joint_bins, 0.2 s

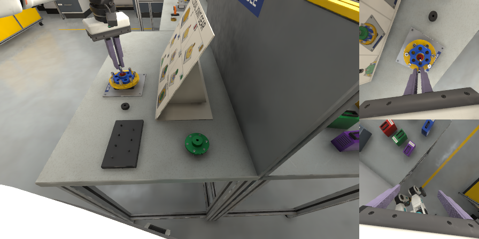R joints 154 69 -115 113 -55 114 -93, 310 -340 230, 0 0 -100, -64 -77 0, 128. L joints 111 35 -121 50 -72 84 65, 619 401 73, 8 12 -99, -82 58 0, 11. Torso joints 241. Base. Head 15 49. Camera 145 21 387, 63 17 -76, 27 -96 0

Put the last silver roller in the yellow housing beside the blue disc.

128 128 128 128 128 128 128 255 129 127 125 128 131 127 128 0 128 128 128 128 128 128
